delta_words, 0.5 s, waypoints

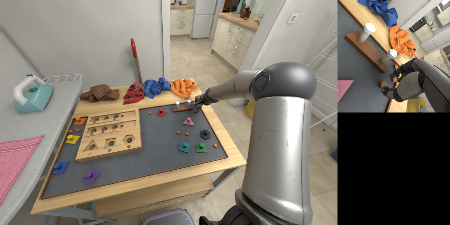R 165 507 509, 0 100 0, -12 0 99, 13, tips 13 21 104, 13 57 105, 5 37 62, -8 33 55. Base. Head -12 47. Camera 1401, 0 73 68, 100 0 0

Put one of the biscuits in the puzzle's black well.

R right 1 down 17 tipaway 1 close 5t500505501i500497501m500500501r500500501 B500500500
